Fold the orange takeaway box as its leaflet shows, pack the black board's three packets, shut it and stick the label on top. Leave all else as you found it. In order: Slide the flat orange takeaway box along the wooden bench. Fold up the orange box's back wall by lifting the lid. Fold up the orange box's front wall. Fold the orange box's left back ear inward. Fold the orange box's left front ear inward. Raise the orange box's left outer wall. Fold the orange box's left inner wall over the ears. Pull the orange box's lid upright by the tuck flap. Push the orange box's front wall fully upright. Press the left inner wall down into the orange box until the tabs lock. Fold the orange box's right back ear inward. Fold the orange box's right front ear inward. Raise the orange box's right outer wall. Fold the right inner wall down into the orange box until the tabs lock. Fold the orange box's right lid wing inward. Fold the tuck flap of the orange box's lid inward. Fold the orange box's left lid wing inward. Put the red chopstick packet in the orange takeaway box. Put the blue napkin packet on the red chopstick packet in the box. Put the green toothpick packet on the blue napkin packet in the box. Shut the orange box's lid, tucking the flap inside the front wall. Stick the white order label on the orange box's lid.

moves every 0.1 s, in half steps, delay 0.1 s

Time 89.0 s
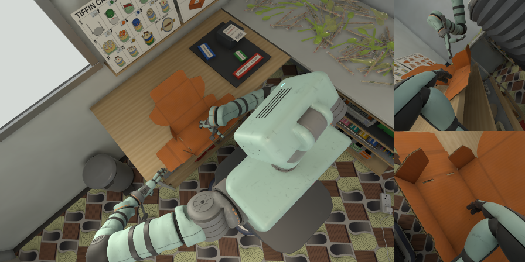C569 R498736335531593478425538554081t513469589i518610589m504611591e564709369 L432749279525590536447544427081t513531589i518390590m504389591e423655221

R507532497
R503538499502500504500
R503536499
R503526499
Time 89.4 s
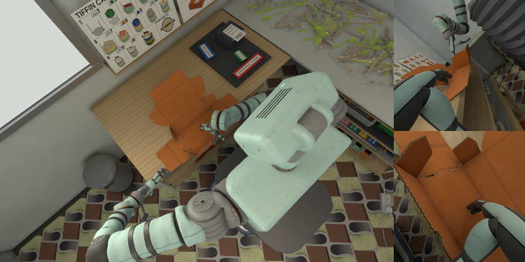C569 R499743335529594479424535555081t513469589i518610589m504611591e568712366 L432749279525590536447544427081t513531589i518390590m504389591e423655221

R503516499
R503514499
R503516499500500500500
R503516499
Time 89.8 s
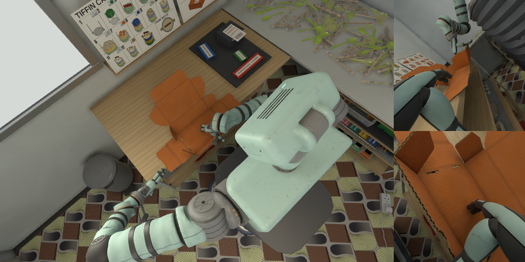C569 R499747335526595481423532555081t513469589i518610589m503610590e569713366 L432749279525590536447544427081t513531589i518390590m504389591e423655221

L501498503
Rm501502502
hold
Ri500498503m501499505 L500504500
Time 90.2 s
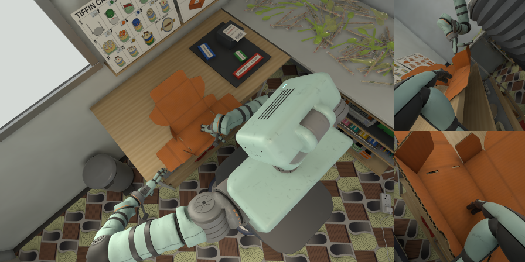C569 R499747334525595483423530556081t513469589i518610589m503610589e570714365 L432749279525590536447544427081t513531589i518390590m504389591e423655221

R499510504492500490500i500495505m501496506 L503540492500502500500
R496510507 L508576491500504500500
R494512506490500489500i500494505m500497504 L526580512e500568536
R496512507i500496503m500498504 L548566536
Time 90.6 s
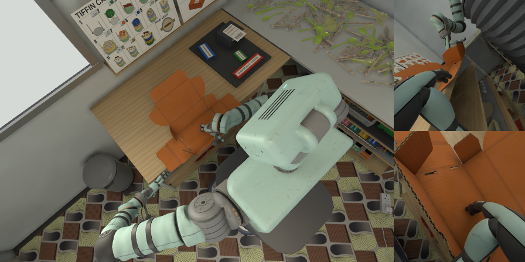C569 R498747335525595482423531556081t513469589i518606593m503607592e569713366 L433758278526590536446544428081t513531589i518390590m504389591e423663224

R498514506492500487500 L563542553
R499516502490498486500m502499503 L572520566
Rm502499503 L560486558
Rm502503500 L546458547
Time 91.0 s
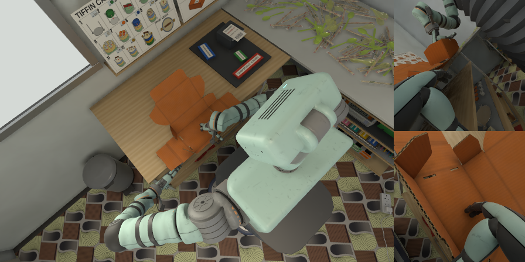C569 R497746336527594481424533556081t513469589i516603596m501604594e568712366 L446769288526590536446544428081t513531589i518390590m503389591e424674231

Rt500505503i501495502m502502500 L525448528
L506448513
L502452511
L507458512m500499499
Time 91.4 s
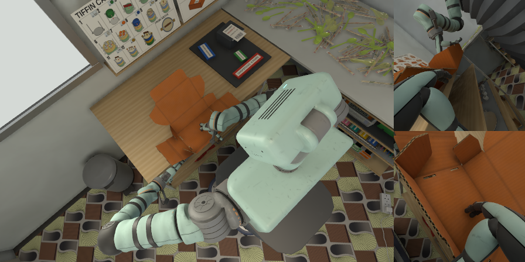C569 R497746336527594481424533556081t513470590i516603595m501603594e568712366 L452759295525590535446543428081t513531589i518390590m504390591e422667230

L506474509
L501490506
Lm500498498
hold
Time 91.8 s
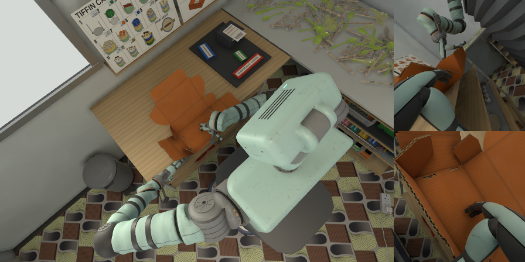C569 R497746336527594480424533556081t513470590i516603595m501603594e567712366 L453754296526590535446544428081t513531589i518390590m504391592e422663229

R503516499 L501494503t500497502i500503502m500501501
R501516503492496487500 L506482513496500502500t500492507i500508507m500507507
R497514505490496486500 L510468525495502504500t500489509i500512509m500510509
R496514507488496485500 L504466538497504501500t500490507i500512508m500511508
